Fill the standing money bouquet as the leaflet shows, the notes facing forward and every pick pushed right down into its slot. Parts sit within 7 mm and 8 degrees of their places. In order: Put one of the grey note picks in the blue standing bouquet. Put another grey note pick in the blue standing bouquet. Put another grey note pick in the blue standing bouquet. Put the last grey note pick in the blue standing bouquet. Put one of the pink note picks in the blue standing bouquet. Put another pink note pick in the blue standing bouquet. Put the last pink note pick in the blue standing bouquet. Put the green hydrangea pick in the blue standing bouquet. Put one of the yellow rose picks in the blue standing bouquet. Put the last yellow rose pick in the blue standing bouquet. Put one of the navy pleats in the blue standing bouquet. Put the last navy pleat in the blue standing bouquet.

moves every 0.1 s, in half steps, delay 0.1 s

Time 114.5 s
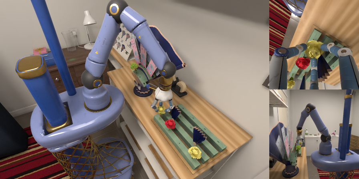C541 R534652388500600500590500544040t500471646i524514646m476514646e476537421

R499476498
hold
hold
hold
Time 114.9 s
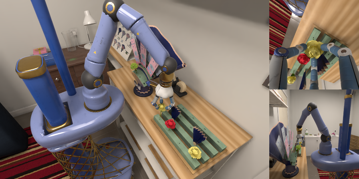C541 R534647388500600500590500544040t500471646i524514646m476514646e472535420

R488480507499500498500e506510524
R476460518
R458450538495500495500
R442448553493500494500
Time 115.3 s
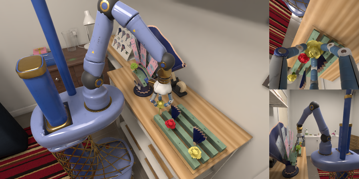C541 R531642391502600499590499544040t500471646i524514646m476514646e467533419

R428452553495504495500e408470411
R424462558495502497500e430484367
R429462562494500492500e458504381
R428460567492502492500e473508441
